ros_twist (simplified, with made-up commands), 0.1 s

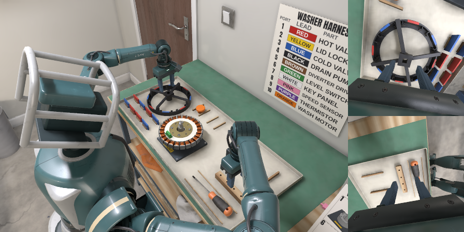R 407 -233 157, 0 1 -100, -100 -1 0, 46. L 532 394 98, -1 -1 -100, -100 -8 1, 56. Base. Camera 19 -561 878, 36 65 -67, 83 -55 -7

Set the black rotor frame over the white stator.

right_twist: {linear: {x: 0.000, y: 0.000, z: 0.000}, angular: {x: 0.00, y: 0.00, z: 0.00}}
right_gripper: {position: 0.046}
left_twist: {linear: {x: -0.003, y: 0.000, z: -0.036}, angular: {x: 0.00, y: 0.00, z: 0.00}}
left_gripper: {position: 0.056}
cmd_vel: {linear: {x: 0.000, y: 0.000}, angular: {z: 0.00}}
